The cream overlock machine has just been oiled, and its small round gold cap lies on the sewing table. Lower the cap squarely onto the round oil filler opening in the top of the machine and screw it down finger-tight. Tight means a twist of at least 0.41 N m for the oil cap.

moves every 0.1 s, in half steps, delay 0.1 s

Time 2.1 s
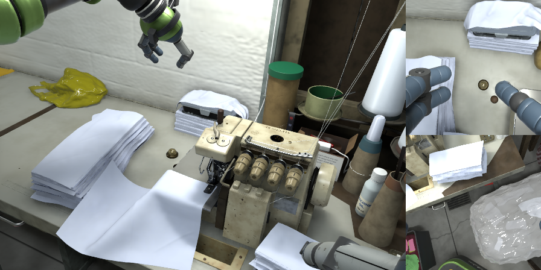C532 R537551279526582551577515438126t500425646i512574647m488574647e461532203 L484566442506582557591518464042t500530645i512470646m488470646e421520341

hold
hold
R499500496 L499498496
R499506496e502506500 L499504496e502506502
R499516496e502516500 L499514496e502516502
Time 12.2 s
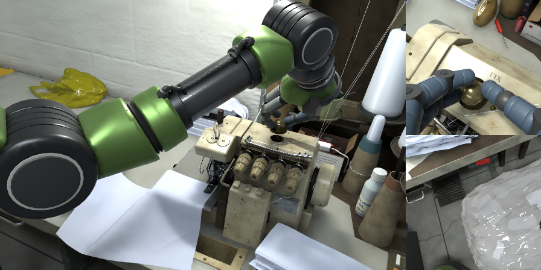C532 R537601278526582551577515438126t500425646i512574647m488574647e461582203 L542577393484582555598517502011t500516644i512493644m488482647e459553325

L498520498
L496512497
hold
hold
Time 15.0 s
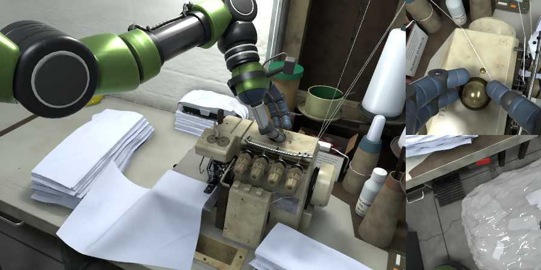C532 R537601279526582551577515438126t500425646i512574647m488574647e461582203 L542582392557582497470517406021t500521645i512487644m488478646e453538350

L499494496502472498500
L501492494502444500500
L501494492502412500500
L502494490500390500500
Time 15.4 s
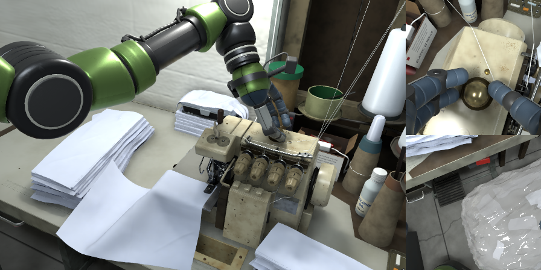C532 R537601279526582551577515438126t500425646i512574647m488574647e461582203 L542582393556582508488518402023t500523645i512487644m488479646e451544348

L502496490500378498500t500499500i500495501
L499498492500374498500
L501498494500374498500i500494501
L501498496500374498500i500496501
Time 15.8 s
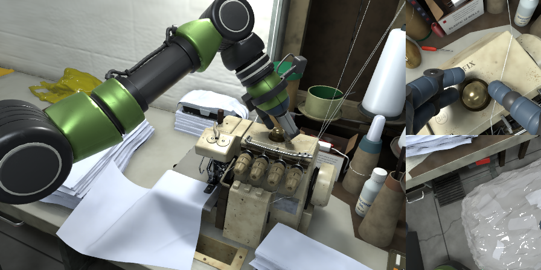C532 R537601278526582551577515437126t500425646i512574647m488574647e461582203 L542581393542583538544518412025t500523645i512484645m488479646e447559335

L503498496502372498500i500497501m500499500
L503498496502376498500i500498501
L505498497504388499500
L502496498504408499500t500496500i500503500m500503500
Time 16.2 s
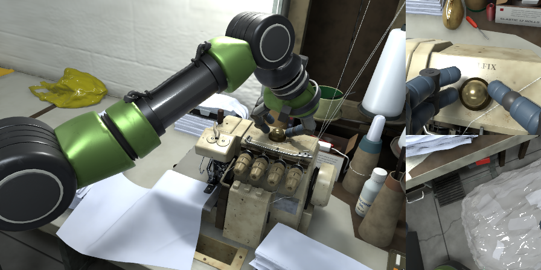C532 R537601278526582551577515438126t500425646i512574647m488574647e461582203 L542582393502583556594518471027t500523645i512479646m488478646e451560327

L500496498504442501500i500504500m500504500
L498496500502470500500t500496500i500504500m500504500
Lt500496500i500504500m500504500
Lt500499500i500501500m500501500
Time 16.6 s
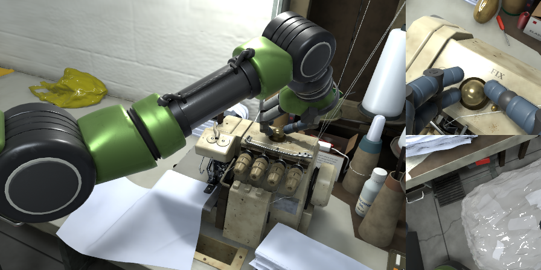C532 R537601278526582551577515438126t500425646i512574647m488574647e461582203 L542581393483582555598518504019t500519645i512483646m488482646e458554324

Lt500492497i500505498m500506498
Lt500486494i500509496m500510496
Lt500485494i500510497m500511496
Lt500486494i500507498m500512496
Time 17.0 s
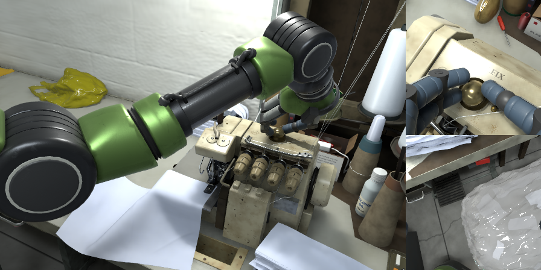C532 R537601278526582551577515438126t500425646i512574647m488574647e461582203 L542581393483582555598518504014t500516645i512488644m488483646e459554324

L496498497500504500500t500485493i500505498m500514495
L494498497500510500500t500484493m500515494
L494500497500528500500t500487495i500503499m500517494
L492500497500550500500t500489496m500516494
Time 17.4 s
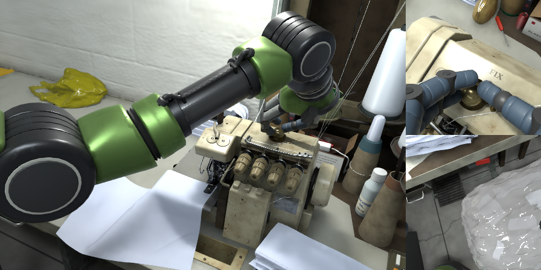C532 R537601278526582551577515438126t500425646i512574647m488574647e461582203 L542581393485582555598518501006t500512643i512496642m488483646e458554324

L492502497500572500500i500500501
L492502499500590500500t500490497i500499501m500515495
L492502499498598500500t500491497i500498501m500513496
L492502499498602502500t500493497i500497501m500512496
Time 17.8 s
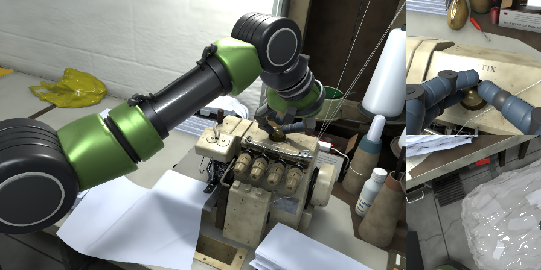C532 R537601278526582551577515438126t500425646i512574647m488574647e461582203 L542581393503582558594518469006t500513644i512496642m488483646e452560326

L492502501498604502500t500494497i500496501m500509497
L494502501500604500500t500495498i500496501m500508497
L494502501498604500500i500497501
L494502501498604500500t500493498i500500501m500510497
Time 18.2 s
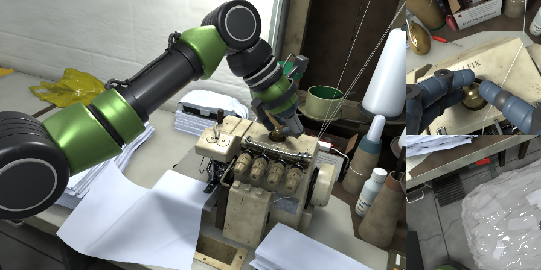C532 R537601278526582551577515438126t500425646i512574647m488574647e461582203 L542581392537582544556519419009t500514644i512492643m488484646e447561332

L495502503498604500500t500492497i500502499m500511496
L495502503498602500500t500491497i500502499
L495502503498592500500t500492497
L496502501498578500500m500510497
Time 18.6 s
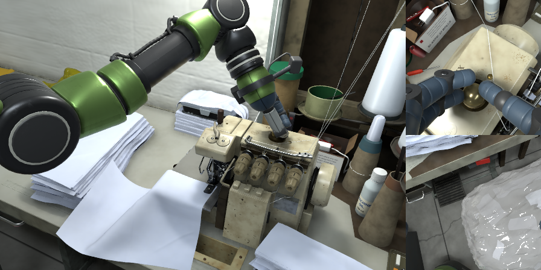C532 R537601278526582551577515438126t500425646i512574647m488574647e461582203 L542581392555582517503518402008t500514644i512493643m488485645e448553342

L496502501498556500500m500509497
L496502501500536502500
L496502499500520502500
hold
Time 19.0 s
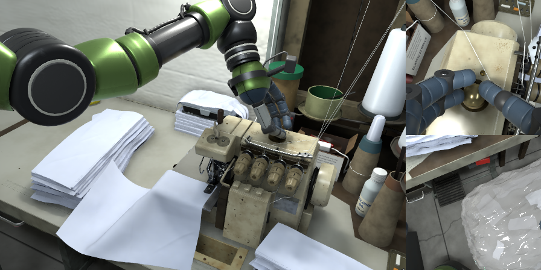C532 R537601278526582551577515438126t500425646i512574647m488574647e461582203 L542581392558582499474518405008t500514644i512493643m488485645e452540349

hold
hold
hold
L498498498500500500500
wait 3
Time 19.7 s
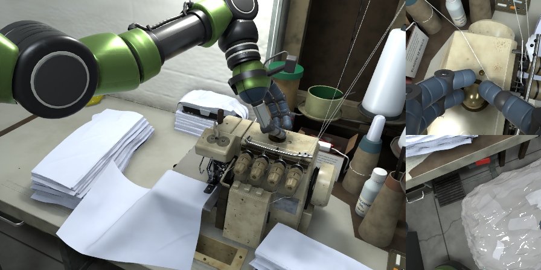C532 R537601278526582551577515438126t500425646i512574647m488574647e461582203 L542581392557582497470518406007t500514644i512493643m488485645e453538350

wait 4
Lt500494498m500507498
L498498498t500498499m500502499
Lt500501500i500499500m500499500
Lt500502500i500497500m500498500
Lt500503500i500496500m500497500
Lt500504500i500496500m500496500
Lm500497500
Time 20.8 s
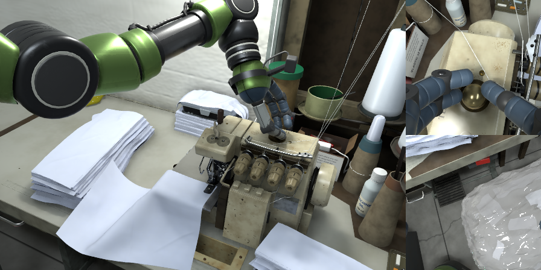C532 R537601278526582551577515438126t500425646i512574647m488574647e461582203 L542581392557582497470518406012t500516644i512491643m488483645e453538350

Lm500501500
L496496497500494500500i500495501m500501500
L498498498500468500500t500502501i500493503m500499501
L498500498500438500500i500492503
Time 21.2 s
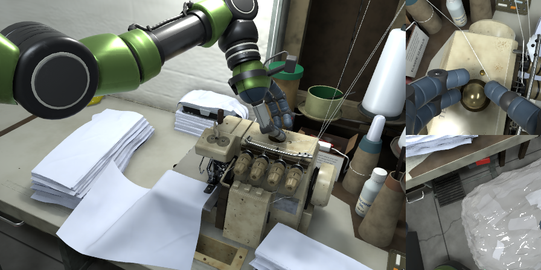C532 R537601279526582551577515438126t500425646i512574647m488574647e461582203 L542581392557582497471518406018t500519644i512488643m488481645e453538350

L499502494500408500500t500502501i500494502m500498501
L499498492502390500500t500502501
L499498492502378498500
L499496492500374498500
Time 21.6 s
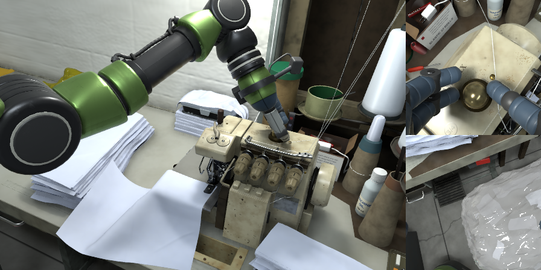C532 R537601278526582551577515438126t500425646i512574647m488574647e461582203 L542582393550583526521518404025t500522645i512480646m488479646e448553342

L501498494500374498500
L503498494500374498500
L503498496502374498500i500499501
L503498496504376499500
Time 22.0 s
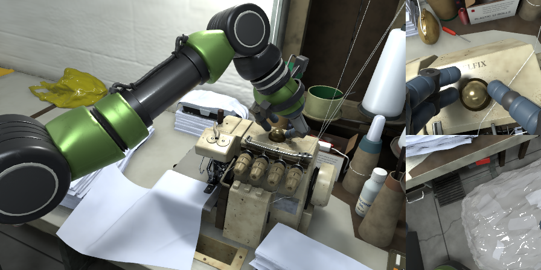C532 R537601278526582551577515438126t500425646i512574647m488574647e461582203 L542582393520583552579518441026t500523646i512479646m488479647e448561330

L502498498504390499500
L502496498504412499500t500494500i500505500m500505500
L500498498502444498500i500506500
L498496498502472500500t500494500i500506500m500505500
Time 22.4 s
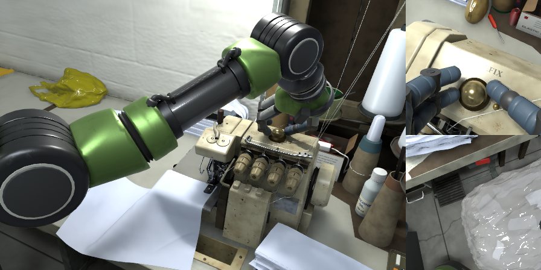C532 R537601278526582551577515438126t500425646i512574647m488574647e461582203 L542582393490582556598518492024t500521646i512479647m488480647e456557325

Lt500495498i500504499m500503499
Lt500489495i500507497m500509497
Lt500486493i500509496m500512495
Lt500488495i500507497
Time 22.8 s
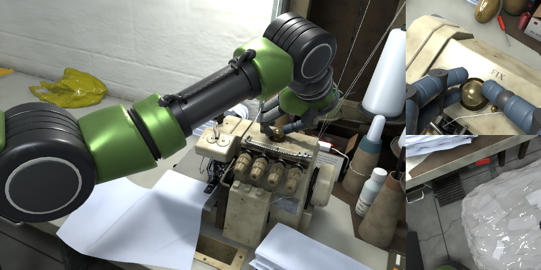C532 R537601278526582551577515438126t500425646i512574647m488574647e461582203 L542582393483582555598518504014t500516645i512488645m488482647e458554324

R498498498 L496498497500504500500t500487495i500505498m500514495
L494498497500512500500
L494498497500532500500
L494498497500552500500m500513495
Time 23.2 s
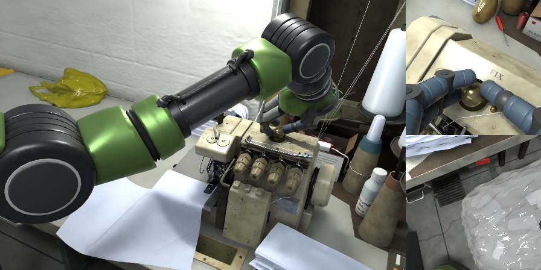C532 R537601278526582551577515438126t500425646i512574647m488574647e461582203 L542582393484582555598518502010t500515644i512494643m488482647e458555324

L492498497500574502500t500488496i500500501
L492498497500590502500t500489496i500499501m500513496
L492498497498600502500m500512496
L492500499498604500500t500490496i500499500m500511496
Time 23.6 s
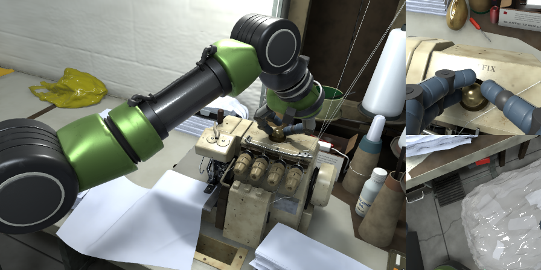C532 R537601278526582551577515438126t500425646i512574647m488574647e461582203 L542582393504582558593518468010t500516645i512494643m488483646e452560326

L492500499498604500500i500498500
L492500499498604500500t500491497m500510497
L494500501498604500500i500498501
L494500501498604500500
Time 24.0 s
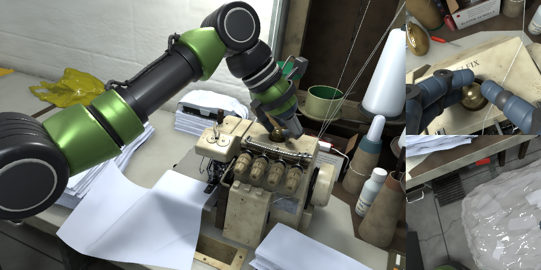C532 R537601278526582551577515438126t500425646i512574647m488574647e461582203 L542582392537582543555518418011t500516645i512492643m488482647e446561332

L493498503498604500500
L495498503500602500500
L495498503500590500500
L495498503498576500500
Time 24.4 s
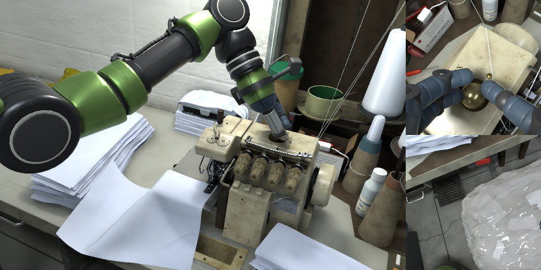C532 R537601278526582551577515438126t500425646i512574647m488574647e461582203 L542582392555582516501518402012t500516645i512491644m488483647e448553342

L496498501498554500500
L496498501500536500500t500494498m500506498
L496498501500518500500t500498499m500502499
Lt500501500i500499500m500499500
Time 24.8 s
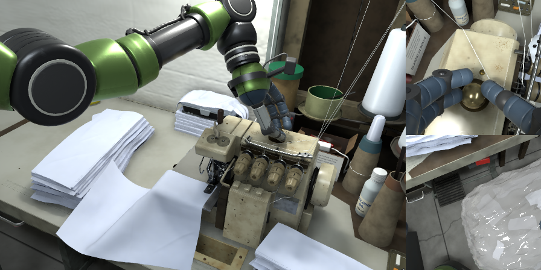C532 R537601278526582551577515438126t500425646i512574647m488574647e461582203 L542582392557582498472518406012t500516645i512491644m488483646e452540349

Lt500502500i500497500m500497500
Lt500503500i500496500m500496500
Lt500504500i500494501m500495500
Lt500505500i500491501m500497500
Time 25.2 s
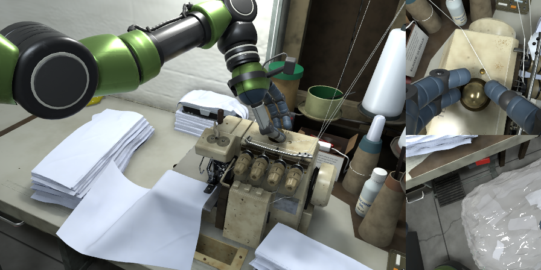C532 R537601278526582551577515438126t500425646i512574647m488574647e461582203 L542582392557582497471517406019t500520645i512488644m488480646e453539350

Lt500504500i500492502
L499498496t500504500i500494501
Li500496501
L499498494500494502500t500504500
